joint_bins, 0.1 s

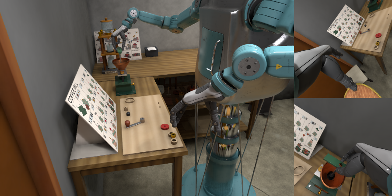R joints 21 63 2 90 75 -71 5, 485 -476 278, 0 25 -97, 100 -1 0, 10, tips 15 29 124, 15 64 125, 6 44 63. L joints 117 111 -126 138 74 -49 0, 309 350 241, 0 0 -100, -86 50 0, 96, tips 15 12 123, 21 -106 124, 4 -106 125. Torso joints 390. Base. Camera 509 822 588, -12 -88 -46, -99 16 -5

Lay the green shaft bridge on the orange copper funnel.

129 127 127 127 128 128 127 0 128 128 128 128 128 128 128 128 128 128 128 128 128 128 128 128 255 128 128 128 128 128 128 128 128 128 128 128 128 128
